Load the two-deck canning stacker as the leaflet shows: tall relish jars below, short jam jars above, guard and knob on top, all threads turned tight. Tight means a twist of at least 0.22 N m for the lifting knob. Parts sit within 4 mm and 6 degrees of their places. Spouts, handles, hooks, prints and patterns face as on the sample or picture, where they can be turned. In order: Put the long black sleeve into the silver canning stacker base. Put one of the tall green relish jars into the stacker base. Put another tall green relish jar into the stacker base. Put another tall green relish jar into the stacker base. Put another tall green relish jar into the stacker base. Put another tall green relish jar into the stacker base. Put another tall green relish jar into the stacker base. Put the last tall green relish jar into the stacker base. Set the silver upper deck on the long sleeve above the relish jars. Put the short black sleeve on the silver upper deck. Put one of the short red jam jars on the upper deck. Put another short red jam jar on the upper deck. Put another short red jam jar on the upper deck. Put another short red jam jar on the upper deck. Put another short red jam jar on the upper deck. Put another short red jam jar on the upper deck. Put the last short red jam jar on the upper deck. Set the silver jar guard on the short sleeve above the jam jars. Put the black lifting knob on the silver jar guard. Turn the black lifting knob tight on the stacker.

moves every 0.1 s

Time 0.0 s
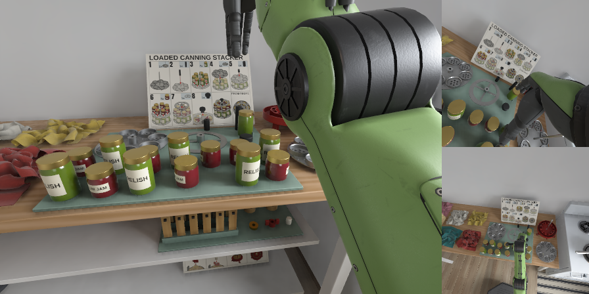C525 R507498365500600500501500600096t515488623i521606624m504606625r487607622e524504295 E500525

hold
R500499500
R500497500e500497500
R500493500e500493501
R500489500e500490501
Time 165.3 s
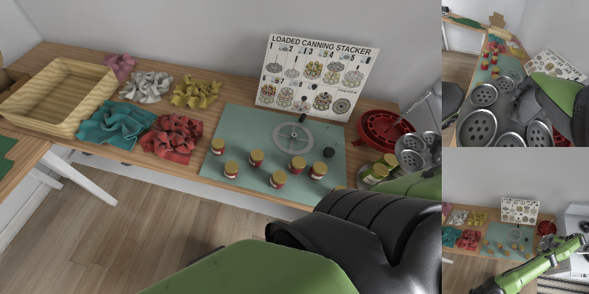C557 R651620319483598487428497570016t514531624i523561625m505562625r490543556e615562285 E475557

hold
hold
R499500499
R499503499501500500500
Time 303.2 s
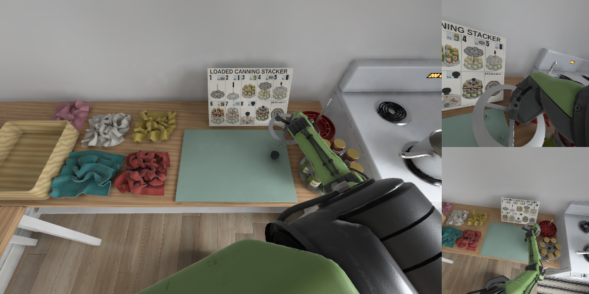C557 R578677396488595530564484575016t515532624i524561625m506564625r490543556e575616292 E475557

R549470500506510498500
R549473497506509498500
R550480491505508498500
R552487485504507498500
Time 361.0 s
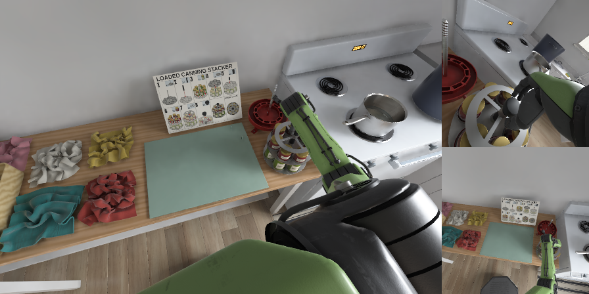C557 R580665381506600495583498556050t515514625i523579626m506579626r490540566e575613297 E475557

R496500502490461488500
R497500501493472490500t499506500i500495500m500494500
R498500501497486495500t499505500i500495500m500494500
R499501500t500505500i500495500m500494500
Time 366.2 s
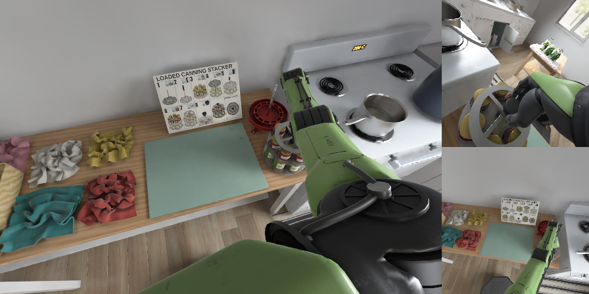C557 R580665381499600510559509420037t515520625i525572625m506572625r490541558e554594327 E475557

Rt499496500i500504500m500504500
Rt500494500i500507500m500506500r500499502
Ri499505500m500505500r500499505
Rr500499505
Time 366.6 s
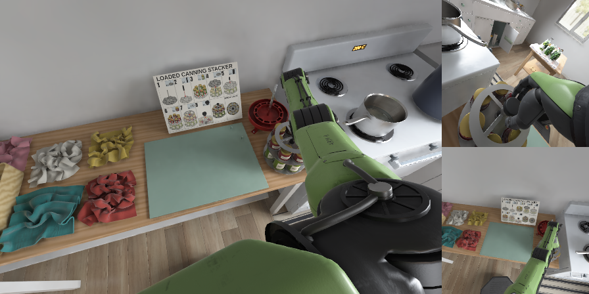C557 R580665381498600510560509420048t515515625i524578625m507578625r490540561e554593327 E475557

Rt500499500r500500505
R501500500500497500500m500501501
R501500501499485501500
R501500501498472502500m500501500
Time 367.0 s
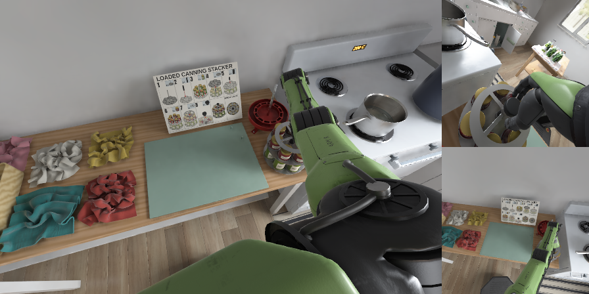C557 R580665381497600509566509425051t515514625i524579625m507579626r490540566e555596325 E475557

R502500500499463501500t500501500
R502500499501458499500
R501500499502452497500
R499500500502446496500
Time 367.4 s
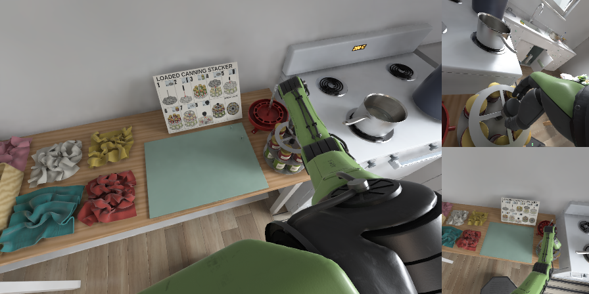C557 R580665381493600506596508474050t515514625i524579625m507580625r490540566e564609310 E475557

R498500501498443494500
R497500502494443491500
R496500503490446489500
R495500503489451487500t500504500i500496500m500496500
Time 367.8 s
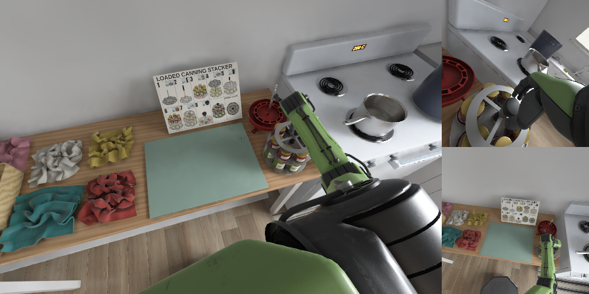C557 R580665381504600496586499551050t515514625i524579625m507580625r490540566e575613297 E475557

R496500502490459488500t500505500i500495500m500495500
R497501501492468489500t500505500i500495500
R498501500495482493500t500505500i500495500m500495500
Rt500505500i500495500m500495500
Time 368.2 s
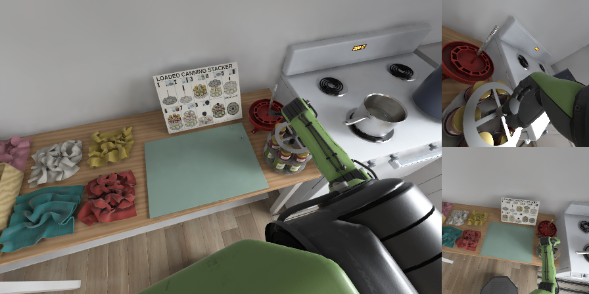C557 R580665381522597491553496585040t515520625i524573625m507574625r490540566e578613293 E475557

R499500500500500500500t500505500i500498500
R499500500501503501500t500500499i500501500
R500500499503513505500t500507498i500496499
R501500499506524509500t501513497i499492498m500495498r500500497
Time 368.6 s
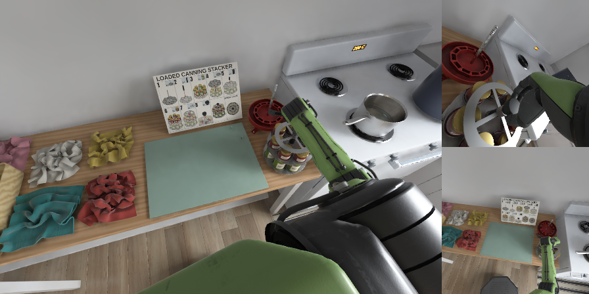C557 R580665381519598491559496581036t515521624i524573626m507572625r490540566e577613294 E475557

R502500499509536512500t502518496i499490498m499492497
R503500499511544513500r500500497
R503500498511551512500r500500497
R502500498509555510500
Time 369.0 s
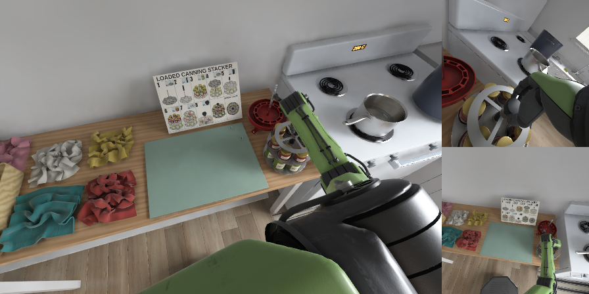C557 R580665381499600500594501534034t514523624i524571625m506571624r490541562e573613299 E475557

R501500499504557508500m500493499r500500497
R500500500500556506500r500501497
R499500500498551504500
R499500500498546502500
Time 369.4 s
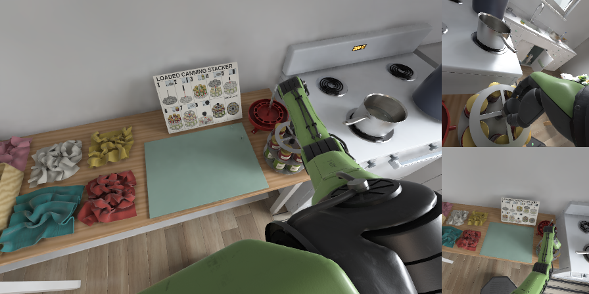C557 R580665381493600507590509458034t514522624i524571625m506571624r490541558e561606315 E475557

R499500500500540500500t504518496m500494499r500501498
R498500500502534499500t503515497i499493499m500495499
R499500499502522499500t501506499i499497500m500498500r500500499
R499500500501510499500t500499500i500501500m500501500r500499501
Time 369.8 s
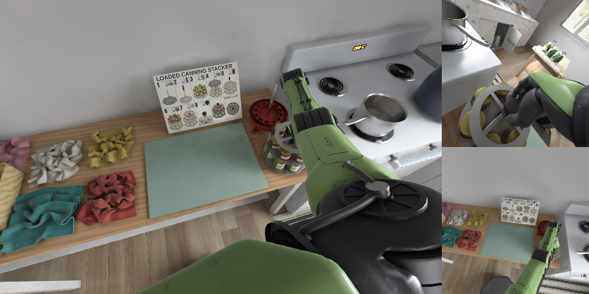C557 R580665381498600509561509421034t513522624i525571625m506571625r490542556e554594326 E475557

R499500500501503500500t501498500i500502500m500502500
Rt501497500i500503500m500503500
Rt501496500i500504500m500504500
Rt501494500i499506500m500506500r500500503
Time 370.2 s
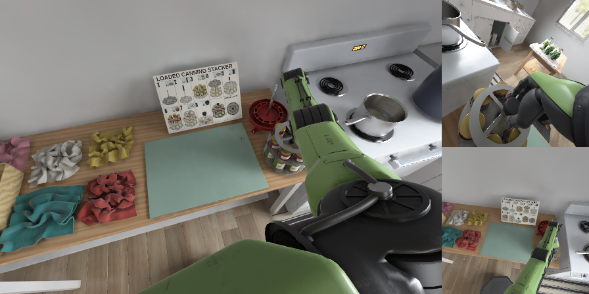C557 R580665381498599510559509420041t514519624i525574625m506574625r490541558e553593327 E475557

Rr500499506
hold
R501499500500496500500r500499505
R501499500498486501500m500501501r500500503
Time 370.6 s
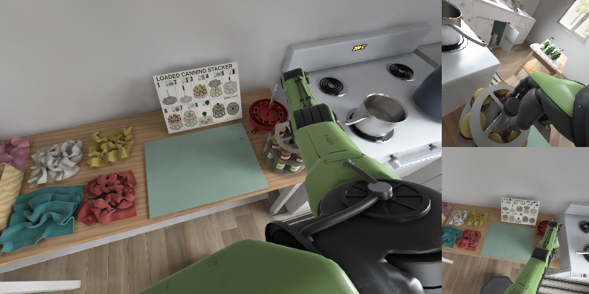C557 R580665381498599510561509421050t514514624i524579625m506579625r490540564e554594327 E475557

R501500500498474502500
R501500500499465501500
R501500499501459499500
R501500499502456498500
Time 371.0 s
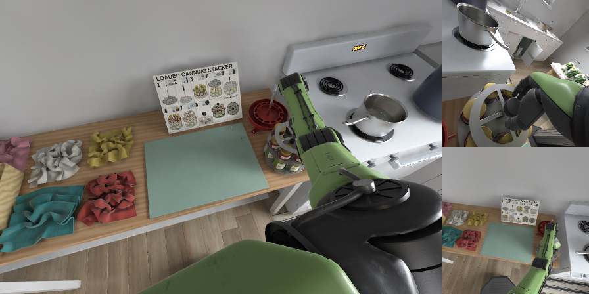C557 R580665381494600507589509456051t514514624i524579625m506580626r490540566e561606315 E475557

R500500500502455497500
R499500501501456496500
R498500501499460495500t501505500i500495500m500494500
R498500501497466495500
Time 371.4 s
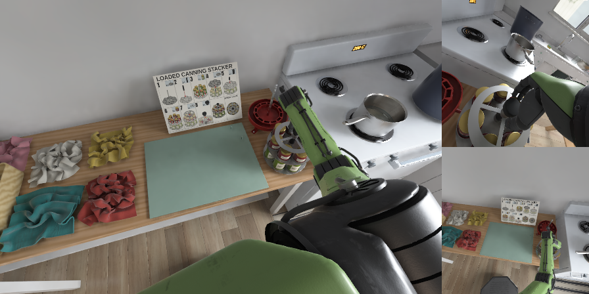C557 R580665381496600504599503516049t515515624i524578625m506578626r490540566e571612302 E475557

R498500502497475496500t500505500i500495500m500494500
R499500501498488498500t500504500i500495500m500494500
Rt500504500i500495500m500494500
Rt500504500i500495500m500494500
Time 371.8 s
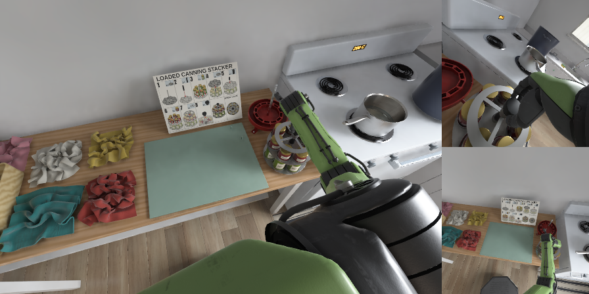C557 R580665381500600500593500537037t515520624i524572626m506571626r490540566e574613298 E475557

Rt500502500i500498500m500497499
Rt501517496i499491498m500491496r500500499
R499501500501505501500t503531490i498485495m500485493r500500497
R499500499502514503500t504537486i498481494m499481492
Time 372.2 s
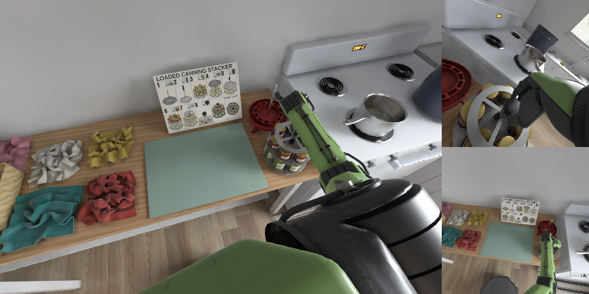C557 R580665381499600501594501533033t514522624i524570625m506569625r490540564e573613299 E475557

R500500499503524504500m499482493r500500497
R500500499503533505500t506536486i497480494m499480492r500500497
R500500499501540505500
R500500500499545505500t509537486r500500497
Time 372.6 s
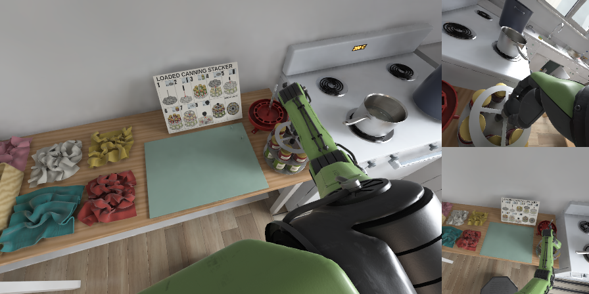C557 R580665381494600506599507485032t510522624i525569625m506569625r490540560e568611305 E475557

R498500500498546504500
R498500500498544502500t512538485i497483495r500501497
R497500500499540501500
R497500499501534500500t516538485r500501498
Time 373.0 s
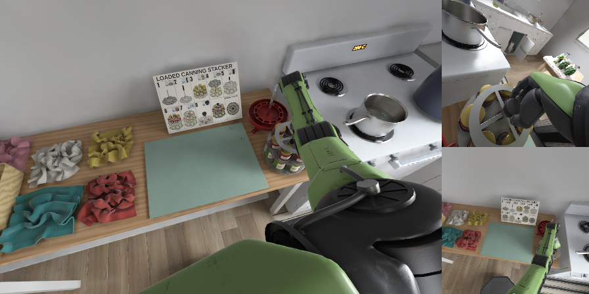C557 R580665381496600508574508433030t506523623i526567625m506569625r490541557e557601320 E475557

R497499500502526499500
R498499500501515500500t519538485i495483495r500501499
hold
Rt521538485i494482494r500501499
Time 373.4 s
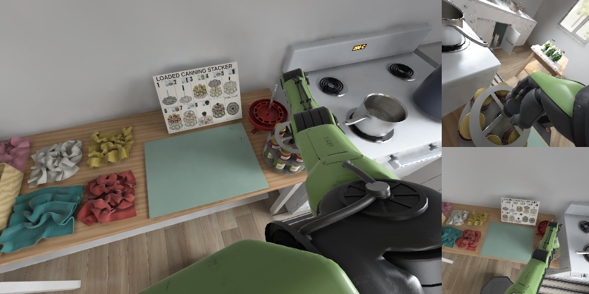C557 R580665380499600510561508421030t506524623i527568625m506569625r490542556e554595326 E475557

hold
Rt523538484
hold
hold
hold
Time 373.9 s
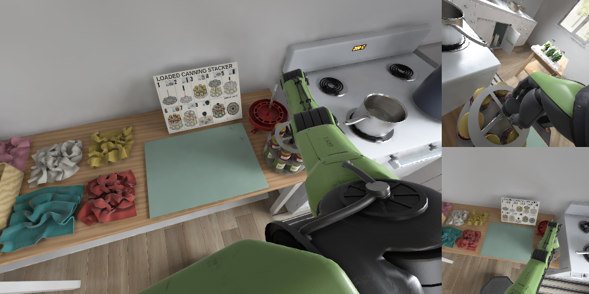C557 R580665380498600509562508422030t509523624i525569625m506568625r490543555e554595326 E475557

Rt514526492i497487496m500488496
Rt504506499i499497499m500497499
Rt500499500i500501500m500501500
Rt500497500i500502500m500503500
Rt501497500i500503500m500503500
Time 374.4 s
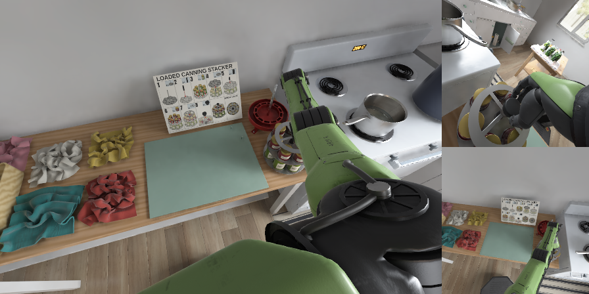C557 R580665381498600510561509421035t508521624i525572625m506570625r490543555e554594327 E475557

Rt501494500i500504500m500505500r500500501
Rt504490500i499511500m500512500r500499505
Rt505493500i499508500r500498507
Ri499504500m500505500r500497507
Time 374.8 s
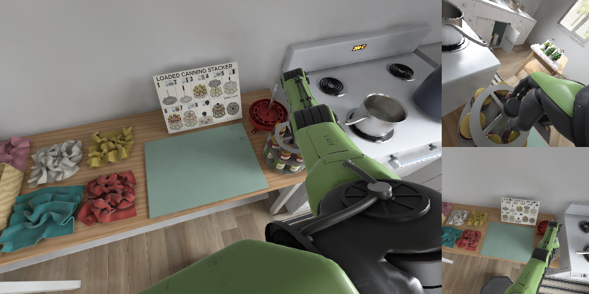C557 R580665381498600510560509421050t511514624i525579625m506579625r490542558e554594327 E475557

Rt503500501r500499505
Rr500500503
Rr500500502
hold
Rr500500501
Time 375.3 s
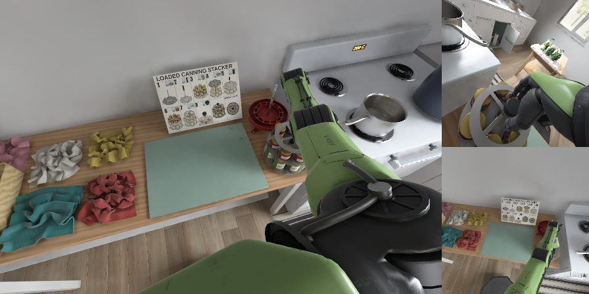C557 R580665381498599510560509421053t514513625i524581625m506581625r490540566e554594327 E475557

hold
R500499500t501496500i500504500m501503500
R500495500499501500500
R500490500499502500500
R500486500498503501500
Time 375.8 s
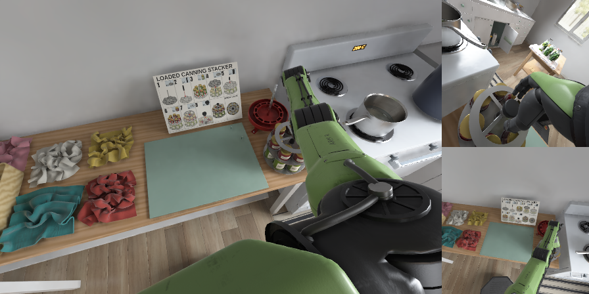C557 R580663381498600509559508420060t515509625i524584625m507584625r490540566e554593327 E475557

R500482501497503501500
R500476501497504502500
R500473502497505502500
R501475503498505503500
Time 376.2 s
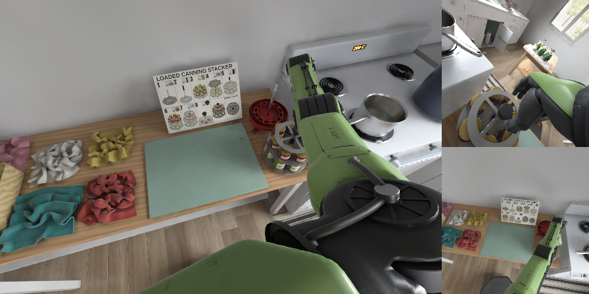C557 R580653382496600505554506416060t515509625i524584625m507584625r490540566e555588330 E475557

R502480504499504503500
R502486504
R502492503501501501500
R501497501
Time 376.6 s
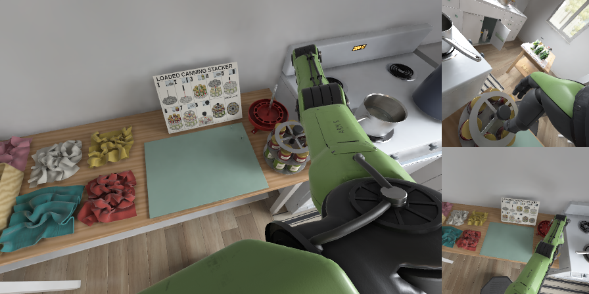C557 R581648383493600505551508414060t515509625i524584625m507584625r490540566e555583332 E475557

R500498501
hold
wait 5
R499500499
hold
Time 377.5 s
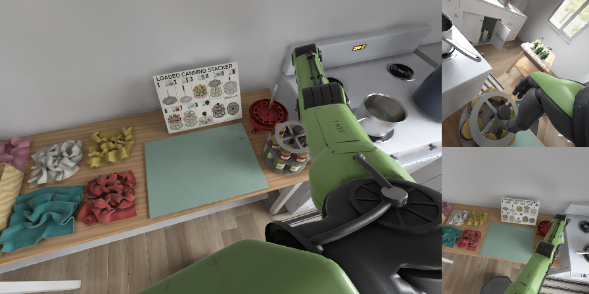C557 R581647383493600505551508414060t515509625i524584625m507584625r490540566e555582332 E475557

hold
R500500500
hold
hold
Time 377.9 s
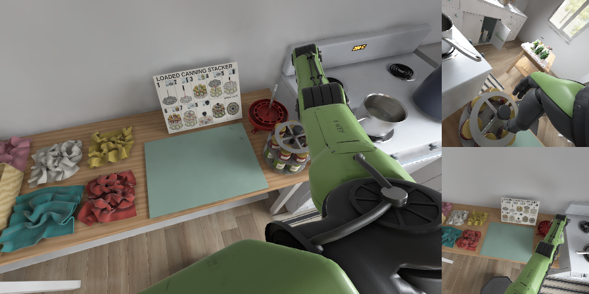C557 R581647383493600505551508414060t515509625i524584625m507584625r490540566e555582333 E475557

hold
hold
hold
hold
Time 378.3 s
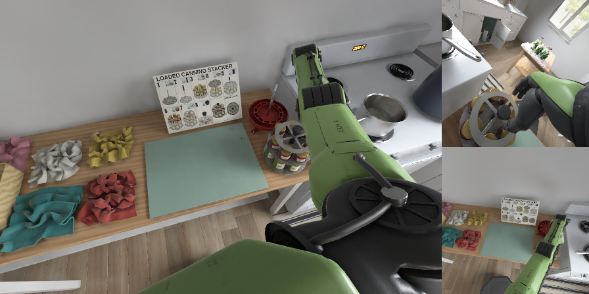C557 R581647383493600505551508414060t515509625i524584625m507584625r490540566e555582333 E475557

done
